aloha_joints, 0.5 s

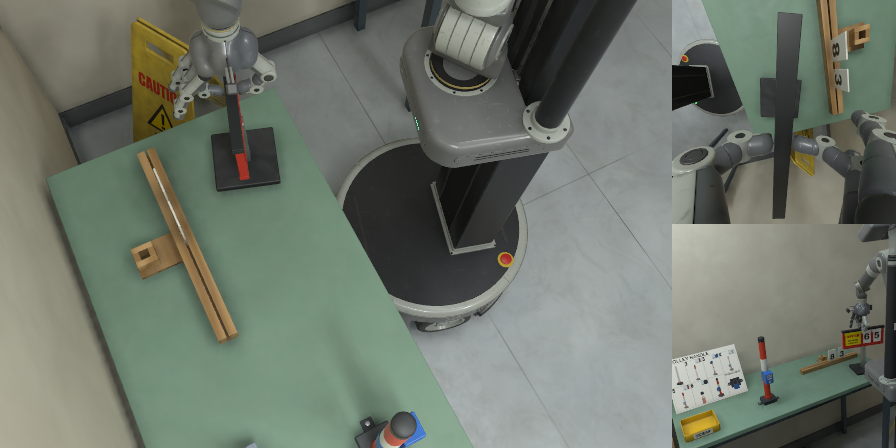R joints -50 11 -53 115 -8 66 -24, 512 9 278, 4 0 -100, 100 -3 4, 22, tips 0 -25 154, 30 96 175, 0 21 157, -30 100 174. Torso joints 762. Base. Camera 483 738 1310, -10 -39 -92, -98 20 2
[-0.868, 0.185, -0.926, 2.005, -0.139, 1.160, -0.427, 0.15, 0.000, -0.025, 0.154, 0.030, 0.096, 0.175, 0.000, 0.021, 0.157, -0.030, 0.100, 0.174, 0.762, 0.000, 0.000, 0.000]

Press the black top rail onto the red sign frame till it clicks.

[-0.966, -0.157, -0.867, 2.098, -0.464, 1.069, -0.071, 0.34, 0.000, -0.039, 0.161, 0.030, 0.124, 0.158, 0.000, 0.036, 0.163, -0.030, 0.124, 0.158, 0.762, 0.000, 0.000, 0.000]
